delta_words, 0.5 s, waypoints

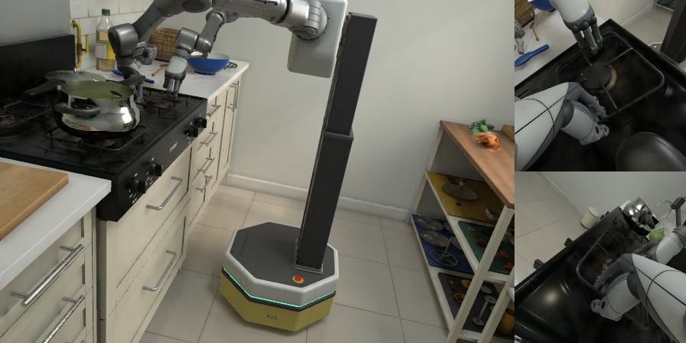R -269 469 1699, -11 99 9, -16 7 -98, 19, tips 16 33 134, 26 68 136, 7 69 135, -11 43 69. L -383 466 1496, 1 93 -38, -14 -37 -92, 6, tips 17 -39 134, 26 -62 135, 6 -61 135, -11 -44 69. Base. Camera 1408, 6 40 91, 99 -15 0

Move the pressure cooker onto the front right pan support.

R right 3 up 42 open 13t499492500i499508500m500508500r500500503 L up 35 away 13 open 18t498510500i500490500m501490500r500501501 B500500500
